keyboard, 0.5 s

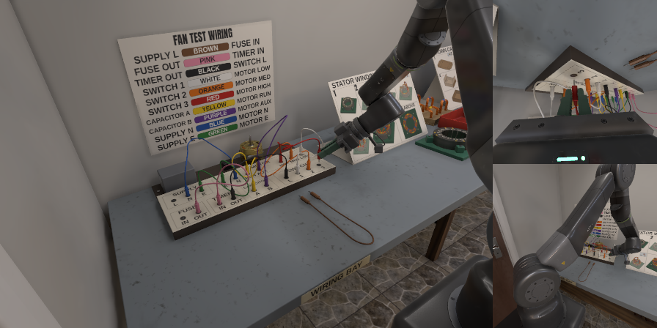R 215 438 806, -73 65 21, -28 0 -96, 11. Base. Camera 1335, -4 49 87, 100 9 0

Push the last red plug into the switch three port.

> f19 i1 j1 x11
